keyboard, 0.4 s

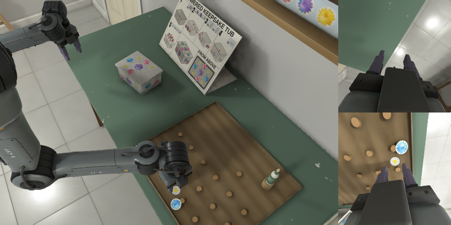R 12 862 330, 1 100 0, -83 1 -55, 42. L -435 768 892, 0 100 1, -63 1 -78, 56. Base. Camera 923, -1 81 59, 100 1 0

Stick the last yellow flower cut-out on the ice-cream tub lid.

R> d1 f2 s2 e1
